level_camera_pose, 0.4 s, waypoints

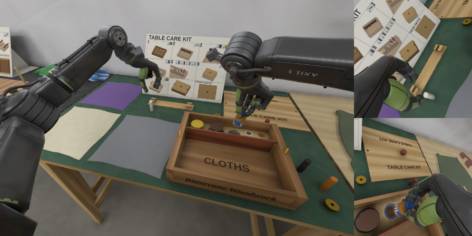R 211 287 384, 0 100 -1, 85 0 52, 12, tips 15 32 124, 25 59 126, 6 58 124, -10 43 56, -22 42 51. L -107 293 567, 0 100 0, -70 0 -71, 34, tips 15 -22 125, 24 -71 126, 6 -71 125, -10 -40 66, -21 -39 59. Base. Camera 415, 0 63 78, 100 0 0
R553572346500600499585500552012t500500500i500500500m500500500r500500500l500500500 L473573392500600500430500429034t500500500i500500500m500500500r500500500l500500500 B500500500

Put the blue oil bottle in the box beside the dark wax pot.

R552580347500600500585500552000t504511497i498490497m500498500 L470580394499600500431500428034i500499500r500501500l501500500
